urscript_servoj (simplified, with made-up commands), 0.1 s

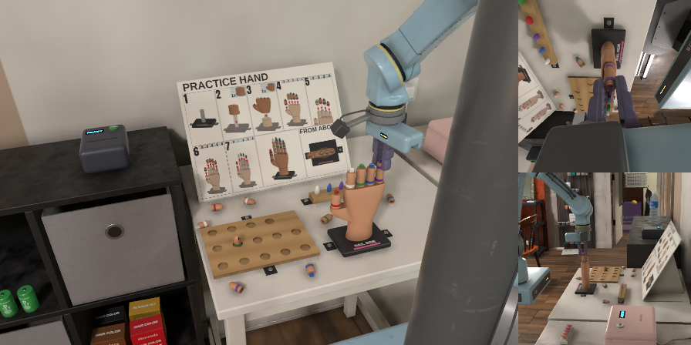R joints 48 15 45 125 -30 51 71, 426 -64 190, 2 -1 -100, -97 -23 -1, 13. Torso joints 471. Base. Camera -216 359 608, 83 -23 -51, -28 -96 -3
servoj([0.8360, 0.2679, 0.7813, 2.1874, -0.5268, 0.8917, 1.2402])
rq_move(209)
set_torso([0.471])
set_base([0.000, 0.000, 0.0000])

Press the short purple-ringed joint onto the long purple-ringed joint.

servoj([0.8346, 0.2691, 0.7801, 2.1875, -0.5276, 0.8907, 1.2414])
rq_move(173)
